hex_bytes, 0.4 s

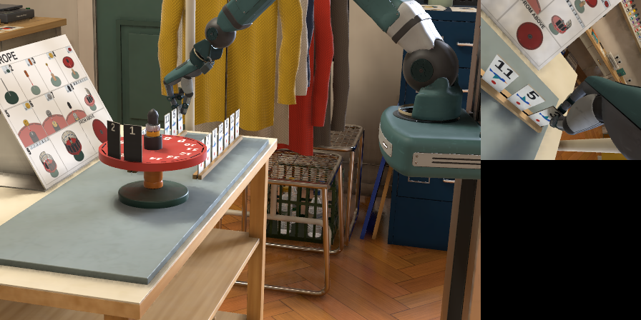R -142 460 2009, 6 98 17, -95 0 32, 0, tips 15 40 124, 16 54 125, 6 44 72. Camera 541, 1 28 96, 100 -2 0

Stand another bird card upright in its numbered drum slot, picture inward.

7E5800770800800800FFF8008008008008008008008017ED
